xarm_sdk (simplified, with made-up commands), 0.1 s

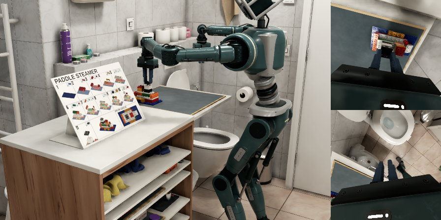R 548 -296 1033, -1 -1 -100, -62 -79 1, 12. L 558 259 1008, 0 0 -100, 100 6 0, 25. Base. Camera -767 1927 1506, 56 -77 -30, -81 -59 0
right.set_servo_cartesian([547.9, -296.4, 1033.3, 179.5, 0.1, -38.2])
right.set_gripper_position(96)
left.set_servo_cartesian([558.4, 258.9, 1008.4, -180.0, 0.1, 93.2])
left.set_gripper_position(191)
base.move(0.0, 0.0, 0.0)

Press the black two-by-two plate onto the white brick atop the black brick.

right.set_servo_cartesian([548.0, -296.5, 1033.4, 179.5, 0.1, -38.3])
left.set_servo_cartesian([558.5, 259.0, 1007.9, -179.9, 0.1, 93.3])
left.set_gripper_position(0)
